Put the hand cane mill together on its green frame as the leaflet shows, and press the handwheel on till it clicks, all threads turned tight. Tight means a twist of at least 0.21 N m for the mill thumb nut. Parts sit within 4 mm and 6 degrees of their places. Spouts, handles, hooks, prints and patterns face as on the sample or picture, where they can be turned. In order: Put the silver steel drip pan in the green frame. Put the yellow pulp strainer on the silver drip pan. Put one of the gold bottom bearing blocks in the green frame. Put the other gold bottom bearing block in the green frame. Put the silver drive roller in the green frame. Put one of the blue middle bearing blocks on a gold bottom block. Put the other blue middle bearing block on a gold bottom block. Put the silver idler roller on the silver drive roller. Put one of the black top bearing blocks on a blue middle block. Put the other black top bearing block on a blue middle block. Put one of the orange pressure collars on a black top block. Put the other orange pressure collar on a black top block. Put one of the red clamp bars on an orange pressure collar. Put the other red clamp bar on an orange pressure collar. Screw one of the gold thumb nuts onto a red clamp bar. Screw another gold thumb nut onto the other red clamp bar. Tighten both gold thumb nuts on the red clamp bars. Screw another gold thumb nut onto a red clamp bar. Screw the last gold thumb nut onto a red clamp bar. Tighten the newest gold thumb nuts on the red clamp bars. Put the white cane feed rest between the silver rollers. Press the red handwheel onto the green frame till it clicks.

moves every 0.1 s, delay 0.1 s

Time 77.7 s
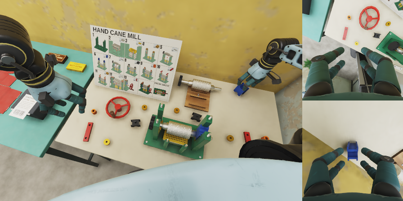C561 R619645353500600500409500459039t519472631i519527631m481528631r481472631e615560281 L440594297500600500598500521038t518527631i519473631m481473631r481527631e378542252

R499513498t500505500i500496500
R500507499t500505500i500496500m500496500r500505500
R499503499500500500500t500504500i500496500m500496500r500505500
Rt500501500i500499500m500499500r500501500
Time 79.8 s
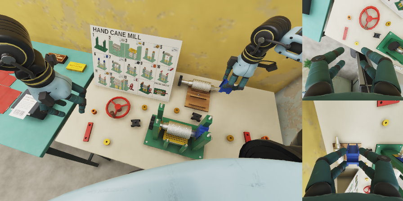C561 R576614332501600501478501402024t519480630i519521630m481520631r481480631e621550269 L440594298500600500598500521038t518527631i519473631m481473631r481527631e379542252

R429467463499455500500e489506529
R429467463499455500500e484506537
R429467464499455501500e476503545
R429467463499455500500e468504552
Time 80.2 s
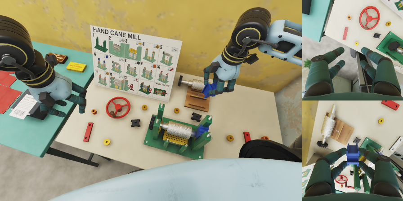C561 R553604321501600501528501404024t519480630i519521630m481520631r481480631e618552277 L440595298500600500598500521038t518527631i519473631m481473631r481527631e379542253

R429467463499455500500e460503557
R429467463499455500500e448500560
R429468464499456501500e440496558
R431472464499457501500e435488553
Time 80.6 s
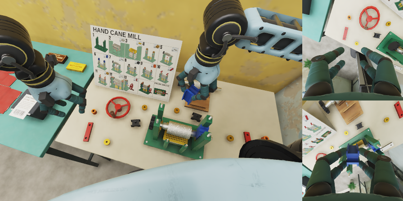C561 R530593310501600501571500429024t519480630i519521630m481520631r481480631e606553295 L440594298500600500598500521038t518527631i519473631m481473631r481527631e379542252

R439485468499462501500e440486540
R450500473500468500500
R468512481500479500500
R482518489500488501500
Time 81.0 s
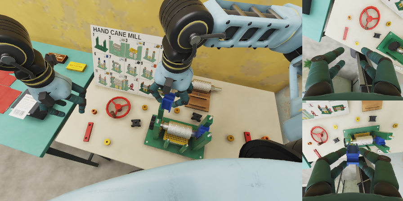C561 R511589301501600501593499464024t519480630i519521630m481520631r481480631e587549310 L441594297500600500598500521038t518527631i519473631m481473631r481527631e379542252

R493516495
R499511497499498501500
R500505499
R500502499
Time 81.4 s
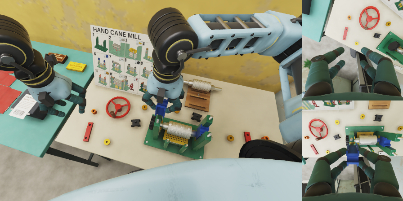C561 R508593299500600501596500471024t519480630i519521630m481520631r481480631e582551312 L441594297500600500598500521038t518527631i519473631m481473631r481527631e379542252

R500501499
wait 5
R501500499
hold
hold
R500505500500499500500
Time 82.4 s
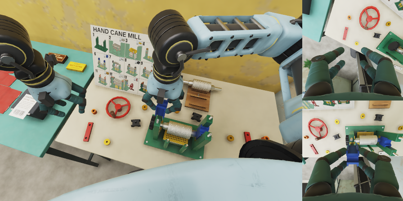C561 R508594299500600500596500471024t519480630i519521630m481520631r481480631e582551312 L441594297500600500598500521038t518527631i519473631m481473631r481527631e379542252

R499511501500498500500
R498516501
R499518501
R500518500
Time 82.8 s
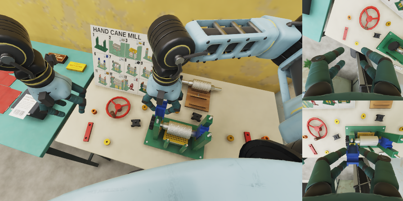C561 R508597299500600500596500472024t519480630i519521630m481520631r481480631e582553312 L441594297500600500598500521038t518527631i519473631m481473631r481527631e379542252

R501520499
R501526499500500500500
R501534499
R500540499
